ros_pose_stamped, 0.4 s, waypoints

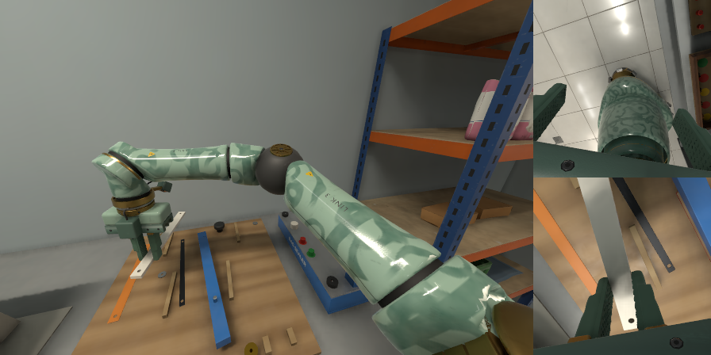R 638 -111 116, 1 1 -100, -67 -74 -1, 21. L 331 350 63, -7 -1 -100, 49 -87 -3, 110. Base. Head -46 20. Camera 223 -67 422, 65 -67 -35, -72 -70 0
right_pose: {position: {x: 0.6377, y: -0.1109, z: 0.1163}, orientation: {x: -0.932, y: 0.362, z: -0.002, w: 0.004}}
right_gripper: {position: 0.0210}
left_pose: {position: {x: 0.3307, y: 0.3500, z: 0.0630}, orientation: {x: -0.966, y: -0.255, z: 0.036, w: 0.006}}
left_gripper: {position: 0.1100}
base: {forward: 0.0000, left: 0.0000, turn_left: 0.000}
head: {pan: -0.800, tilt: 0.355}

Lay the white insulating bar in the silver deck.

right_pose: {position: {x: 0.6121, y: -0.1843, z: 0.1364}, orientation: {x: -0.828, y: 0.560, z: -0.002, w: 0.003}}
right_gripper: {position: 0.0000}
left_pose: {position: {x: 0.3305, y: 0.3499, z: 0.0631}, orientation: {x: -0.966, y: -0.255, z: 0.035, w: 0.007}}
base: {forward: -0.0001, left: -0.0001, turn_left: 0.000}
